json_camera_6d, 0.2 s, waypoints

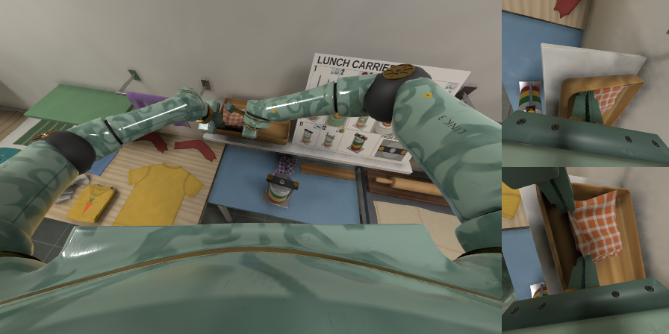R -16 -164 672, -19 -7 98, 19 -98 -4, 3. L -118 -174 682, 29 3 96, 18 -98 -2, 3. Base. Camera 909, 0 -48 -88
{"right": {"position": [-0.016, -0.164, 0.672], "rotation": [-0.964, -0.177, -0.198, 0.187, -0.982, -0.036], "gripper": 0.003}, "left": {"position": [-0.118, -0.174, 0.682], "rotation": [-0.940, -0.182, 0.289, 0.183, -0.983, -0.025], "gripper": 0.003}, "base": [0.000, 0.000, 0.000]}

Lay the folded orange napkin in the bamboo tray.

{"right": {"position": [-0.011, -0.164, 0.673], "rotation": [-0.965, -0.177, -0.195, 0.187, -0.982, -0.035], "gripper": 0.000}, "left": {"position": [-0.115, -0.175, 0.682], "rotation": [-0.940, -0.182, 0.288, 0.182, -0.983, -0.028], "gripper": 0.002}, "base": [0.000, 0.000, 0.001]}
